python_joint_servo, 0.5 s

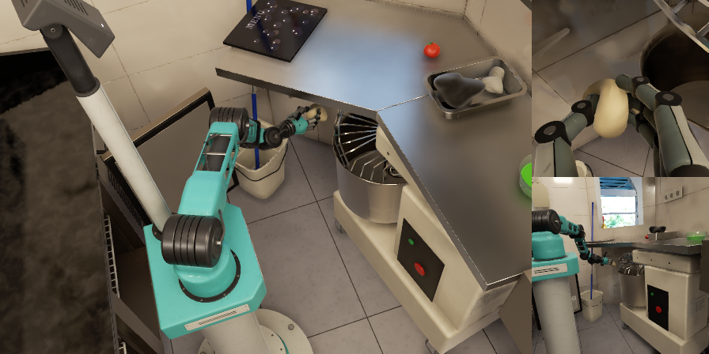R joints -64 90 65 45 -35 147, 494 560 731, 85 44 -28, 38 -90 -23, 20, tips 0 -25 122, 19 3 124, 0 10 124, -19 6 124. Camera 154 -626 2077, 6 59 -80, 95 -28 -14
arm.servo_j([-1.125, 1.579, 1.136, 0.792, -0.614, 2.557])
arm.gripper.move(0.020)
arm.move_thumb(0.000, -0.025, 0.122)
arm.move_index(0.019, 0.003, 0.124)
arm.move_middle(0.000, 0.010, 0.124)
arm.move_ring(-0.019, 0.006, 0.124)

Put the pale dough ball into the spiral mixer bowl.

arm.servo_j([-1.096, 1.829, 0.600, 0.816, -0.417, 2.479])
arm.gripper.move(0.005)
arm.move_thumb(0.000, -0.022, 0.122)
arm.move_index(0.019, 0.002, 0.123)
arm.move_middle(0.000, 0.008, 0.123)
arm.move_ring(-0.019, 0.003, 0.123)
